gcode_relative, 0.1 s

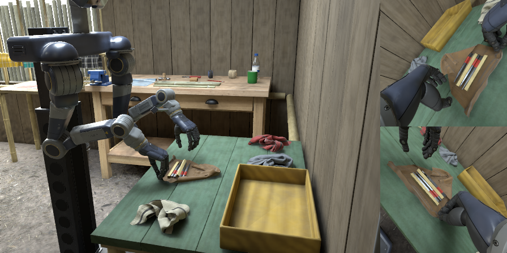R 356 -93 31, 3 1 -100, 94 34 3, 0, tips 13 44 125, 21 53 126, 4 48 126, -13 47 122, -28 49 109. L 403 106 72, 3 -2 -100, -91 42 -3, 42, tips 15 -18 124, 21 -75 126, 4 -75 125, -13 -76 122, -28 -78 110. Base. Camera 776 -1149 580, -26 92 -30, 97 26 -2

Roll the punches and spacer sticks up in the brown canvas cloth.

T2 G91 G1 X19.4 Y-5.5 Z-3.3 A0.1 B0.1 C-0.4 S42.4
